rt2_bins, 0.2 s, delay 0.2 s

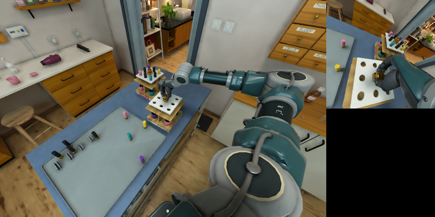R 547 -402 218, -4 7 -100, 99 -15 -5, 21, tips 16 30 124, 23 63 125, 6 68 125, -11 43 56, -22 42 51. Base. Head -39 48. Camera 157 -56 714, 50 -42 -76, -63 -78 2

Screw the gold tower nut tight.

0 129 128 128 126 131 70 241 129 134 126 128 125 127 128 125 126 128 128 128 128 128 128 128 128 128 128 128
